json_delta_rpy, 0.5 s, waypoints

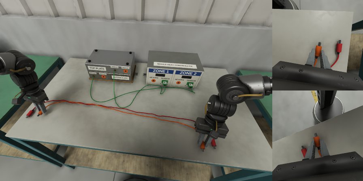R 345 -290 39, -34 5 -94, 22 98 -2, 17. L 480 538 40, -22 5 -98, 28 96 -1, 17. Base. Head 3 48. Camera 130 4 619, 67 3 -74, 5 -100 0

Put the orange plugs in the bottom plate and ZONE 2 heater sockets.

{"right": {"position": {"x": 67.9, "y": 12.9, "z": 38.3}, "rotation": {"roll": -4.2, "pitch": -16.6, "yaw": -41.0}, "grip": 0.00}, "left": {"position": {"x": 38.8, "y": -62.0, "z": 37.9}, "rotation": {"roll": -2.9, "pitch": -10.6, "yaw": -40.5}, "grip": 0.00}, "base": {"forward": 0.1, "left": 0.0, "turn_left": 0.0}}
